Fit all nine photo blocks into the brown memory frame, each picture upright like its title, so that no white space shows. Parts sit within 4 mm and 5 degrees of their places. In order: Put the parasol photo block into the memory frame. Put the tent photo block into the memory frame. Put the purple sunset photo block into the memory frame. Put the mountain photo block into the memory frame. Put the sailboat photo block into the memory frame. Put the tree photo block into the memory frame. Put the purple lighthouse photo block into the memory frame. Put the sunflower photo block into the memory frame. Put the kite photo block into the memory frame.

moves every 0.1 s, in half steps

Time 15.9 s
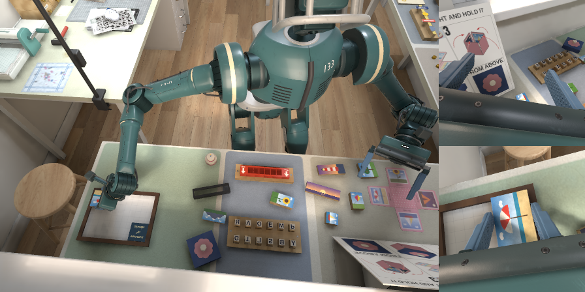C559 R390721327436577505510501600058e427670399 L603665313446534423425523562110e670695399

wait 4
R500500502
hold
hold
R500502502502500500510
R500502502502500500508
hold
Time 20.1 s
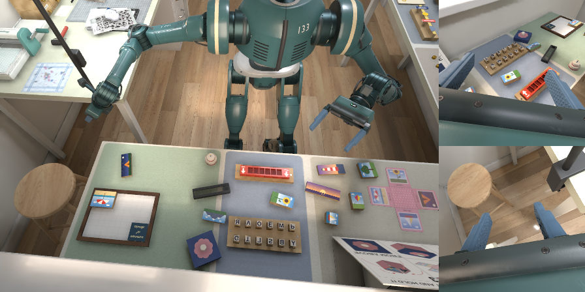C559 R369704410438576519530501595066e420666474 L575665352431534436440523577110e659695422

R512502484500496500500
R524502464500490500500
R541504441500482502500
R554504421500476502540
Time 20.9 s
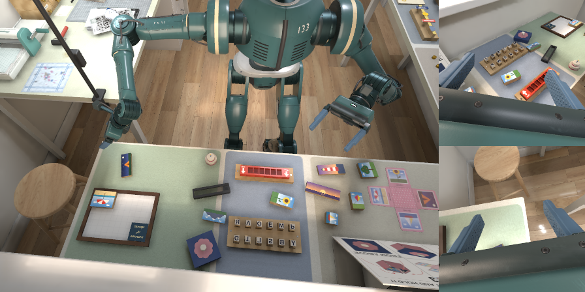C559 R389706382433575501502501600098e415645455 L575665352431534436440523577110e658695422

R562510411500474500500e518406396
R564520411500474500500
R553528425500478500500
R543538442500482500500
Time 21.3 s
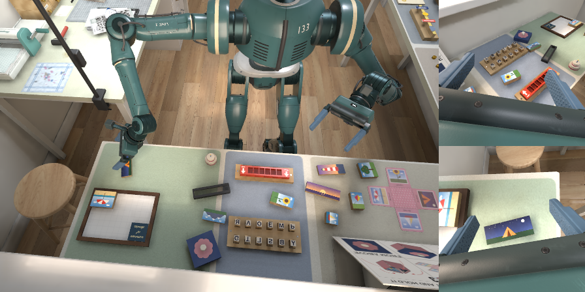C559 R401711365434574490485500599110e420629433 L575665352431534436440523577110e658695422

R526536465498488500500e523488448
R512528484e518490465
R503514497
hold
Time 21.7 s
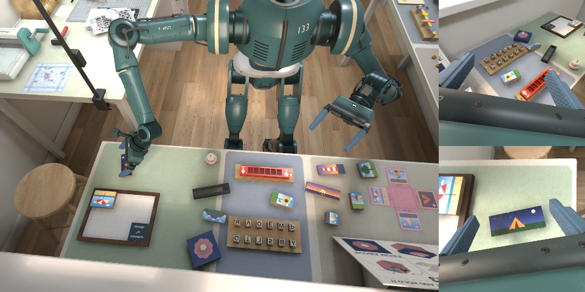C559 R404716361434574487482500598110e424628424 L575665352431534436440523577110e658695422

hold
hold
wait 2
R498500498
R499498496
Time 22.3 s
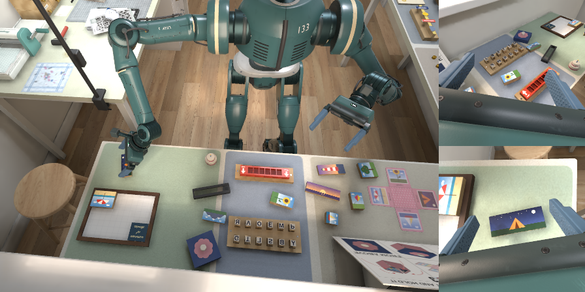C559 R404716361434574487482501598110e424628424 L575665352431534436440523577110e658695422

hold
hold
hold
R503512503e506496489
R505524505502500500500e513492478
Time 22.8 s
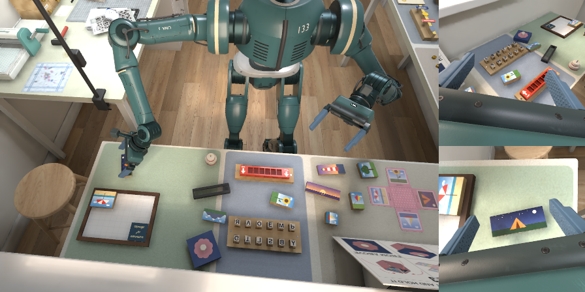C559 R404717361434574487482501598110e425627423 L575665352431534436440523577110e658695422

R503530503e513498476
R502528502
R502520500
R500510500
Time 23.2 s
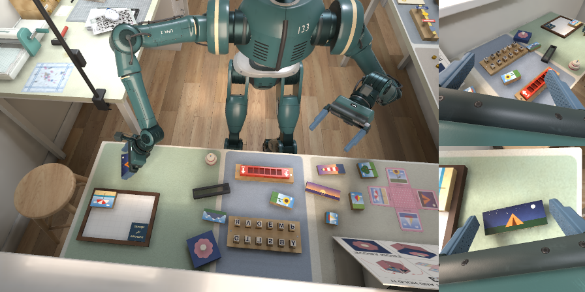C559 R404723362434574488482499598110e427628419 L575665352431534436440523577110e658695422

hold
hold
R500500500500500500482
hold
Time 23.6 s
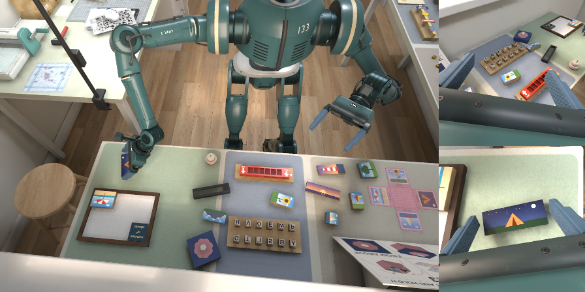C559 R404723362434574488482500598105e427628419 L575665352431534436440523577110e658695422

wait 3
R500500500500500500493
hold
hold
R500482498500498500500
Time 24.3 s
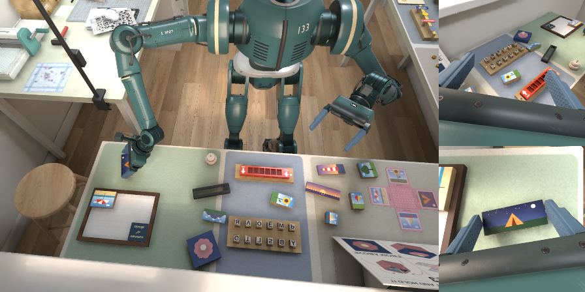C559 R404723362434574488482499598098e427628419 L575665352431534436440523577110e658695422

R503460495500496500500
R507440485500486500500
R511434476500476500500
R515446468500470500500
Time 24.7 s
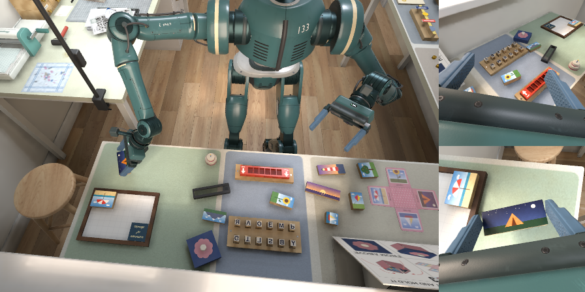C559 R406710358436574479469500595098e425623425 L575665352431534436440523577110e658695422

R518468465500466500500
R518488465500464500500
R518496463500466500500
R518498463500466500500
